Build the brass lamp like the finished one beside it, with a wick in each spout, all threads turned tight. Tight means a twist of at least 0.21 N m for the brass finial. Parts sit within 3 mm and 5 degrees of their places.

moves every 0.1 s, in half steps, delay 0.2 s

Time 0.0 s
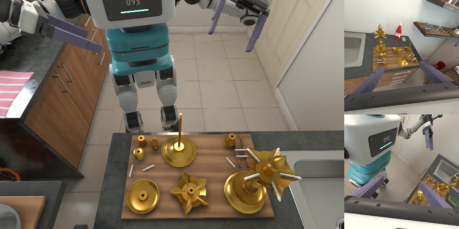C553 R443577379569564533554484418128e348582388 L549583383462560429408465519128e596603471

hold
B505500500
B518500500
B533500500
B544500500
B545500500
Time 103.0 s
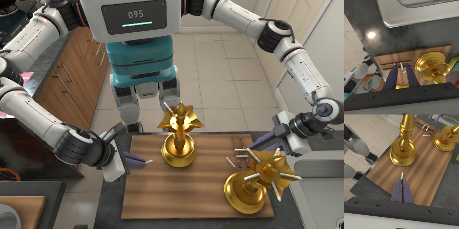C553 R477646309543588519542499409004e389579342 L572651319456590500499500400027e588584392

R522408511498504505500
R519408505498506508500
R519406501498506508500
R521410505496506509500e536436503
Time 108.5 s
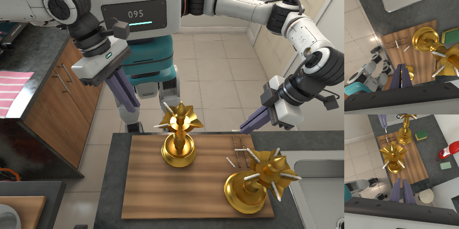C553 R475597330529594482448500415010e381538354 L555619324468595505484500401004e590569393

R468492520500550500500 L414452493500512496500
R476494514500538500500 L415466490500508496500
R484496509502526499500 L423478488498506497500
L447496491
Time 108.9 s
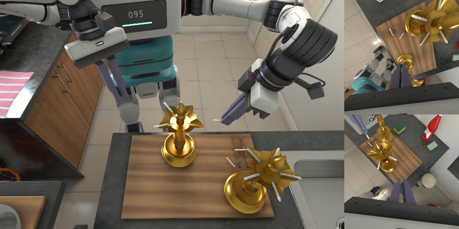C553 R467595335520594471418500443010e379531360 L537605323472596508472500404004e582562385

R499500503501502502500 L472512495
L490514499500500500500
L500506500
hold
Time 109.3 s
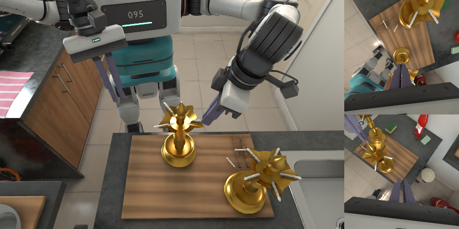C553 R465595336516594470412500453010e379529361 L524604322474596508469500405004e575560380

hold
L500508500
L500516500
L502516499
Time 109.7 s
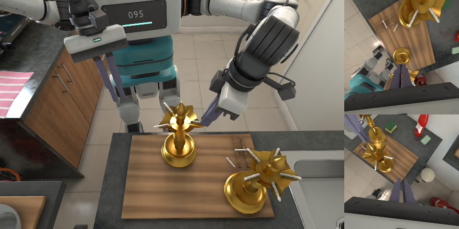C553 R465594336516594470412500453010e380529361 L524604322474596508469500405004e575561380

L502510499500500500510
L500504500500500500506
L500502500
hold
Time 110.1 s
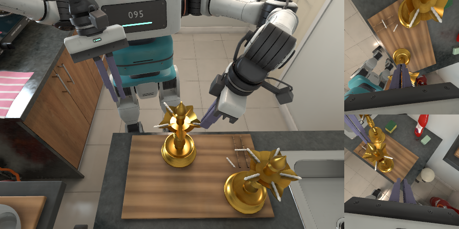C553 R465595336516594470412500453010e380529361 L524607322474596508469500405004e576562380

hold
hold
hold
hold
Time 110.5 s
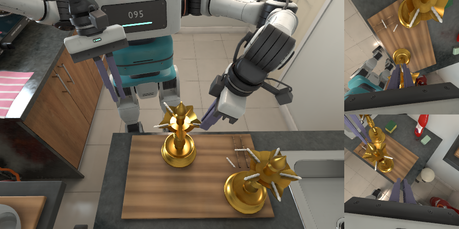C553 R465595336516594470412500453010e380529361 L524608321474596508469500405010e576562380

L506482499
L519468497499500498517
L546488497497496495500
L574518498496494489500
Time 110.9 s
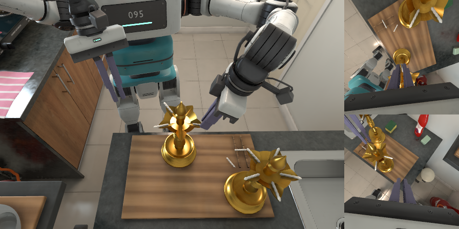C553 R465595336516594470412500453010e380529361 L525606321474596508469500405010e576561380

L590540498497494486500
L590552498496492484500
L590560501495492482500e534514529
L585564505497492481500e532512533
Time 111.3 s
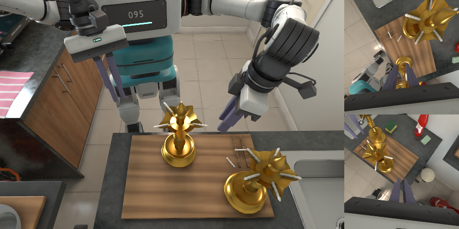C553 R465594336516594470412500453010e379529361 L539608321481598505473500404027e580562384

L575574516496488477500
L561582523493486472500
L548586528494486469500
R500500500 L540590526497484470500
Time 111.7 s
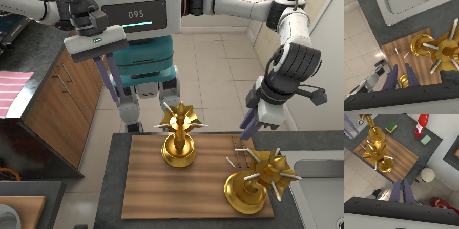C553 R465595336516594470412500453010e379529361 L558623322495600501480500402027e588565391

L538586511497482474500
L537578496498484480500
L528558489499488487500
L519536489500492491500
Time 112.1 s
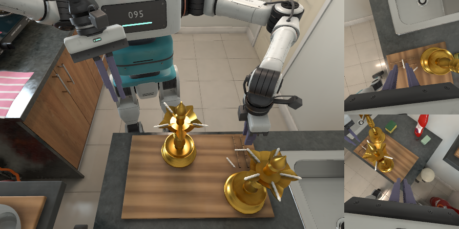C553 R465594336516594470412500453010e380529361 L568643327517598499492500400027e591571394

L508514493
L502504499
L500500500
hold
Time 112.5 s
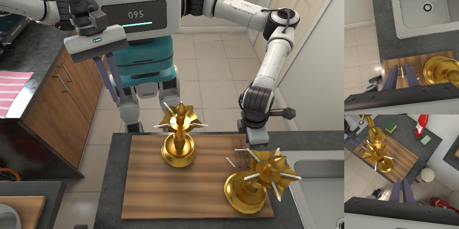C553 R465595336516594470412500453010e380529361 L572652325525597500499500400027e589575392

hold
L503510501500500500488
L504522503
L504526503
L504524503
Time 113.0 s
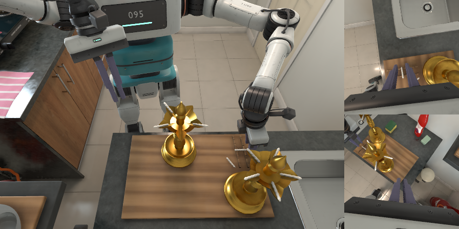C553 R465595336516594470412500453010e380529361 L572653325525597500499500400027e589575392

L504518500
L504512500
L502508499
hold
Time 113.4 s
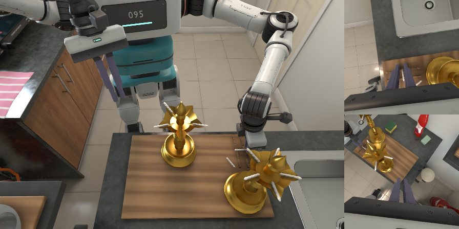C553 R465595336516594470412500453010e380529361 L573658326525597500499500400015e589577392

L500500500
L500498500500500500485
hold
L500500500
hold
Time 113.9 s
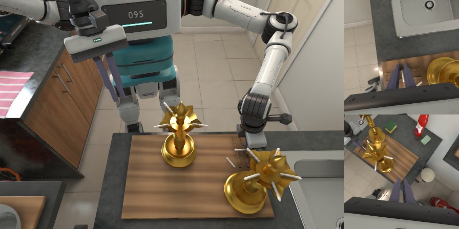C553 R465595336516594470412500453010e380529361 L574659326525597500499500400015e589578392

hold
hold
hold
hold
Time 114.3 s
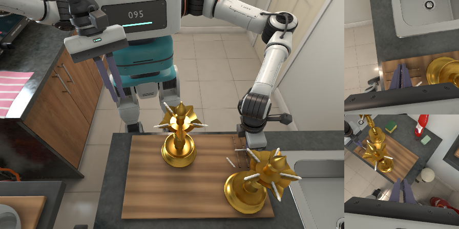C553 R465595336516594470412500453010e380529361 L574659325525597500499500400003e589578392

L494482501
L486462503500504500500
L471444509500520500500
L456434515500536500500
L444428519502546499500e509464513
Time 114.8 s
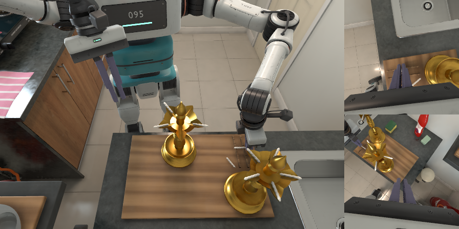C553 R465595336516594470412500453010e380529361 L571653326525597499495500400003e589576392

L437426523502552499500e506460510
L436428524502554499500
L436428524502554499500
L437422514499552498500
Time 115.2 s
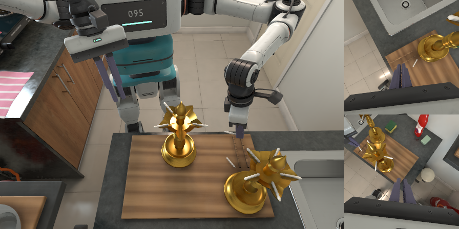C553 R465595336516594470412500453010e380529361 L559637331523597489459500409003e591568395

L440420503498548497500
L448418485495540496500
L456418470494532494500
L459422454493526495500
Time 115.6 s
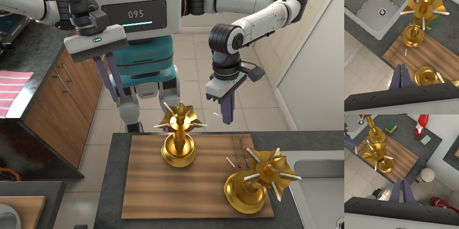C553 R465594336516594470412500453010e380529361 L545619333520596479428500431003e590561395

L459428443492524493500
L446442436490530494500e454466466
L430462436491538496500
L417484441492546498500
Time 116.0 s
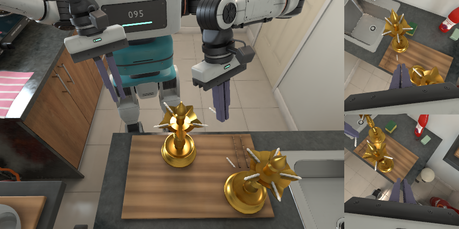C553 R465595336516594470412500453010e380529361 L536603322519594470415500448003e583554388

L411502446495550498500
L414510452496550500500
L423514460497546502500
L450520475498530501500
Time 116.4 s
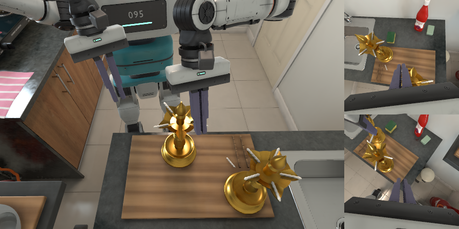C553 R465595336516594470412500453010e380529361 L517600309509592461402501481003e572551380

L477524488498514501500
L493516495
hold
hold
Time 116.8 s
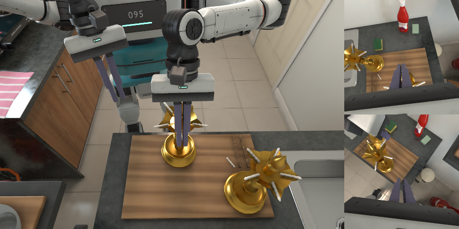C553 R465595336516594470412500453010e380529361 L508604304500591459400500500003e567554376

hold
L500508500
L500514500
L501514502
L501510502500500500510
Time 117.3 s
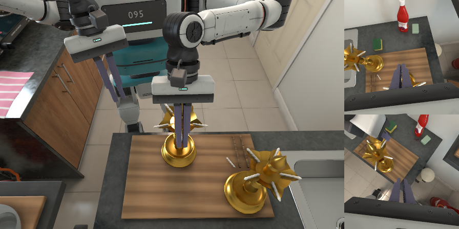C553 R465595336516594470412500453010e380529361 L508605305500591459400500500003e567555376

L502504499500500500506
hold
L500500500
hold
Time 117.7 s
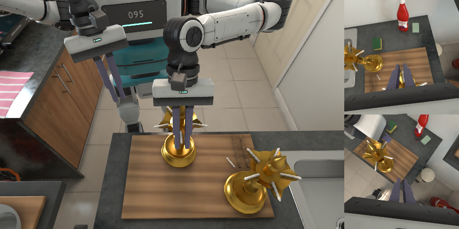C553 R465595336516594470412500453010e380529361 L508607305500591459400500500013e568556376

hold
hold
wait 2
L501482506
L509466516500500500506
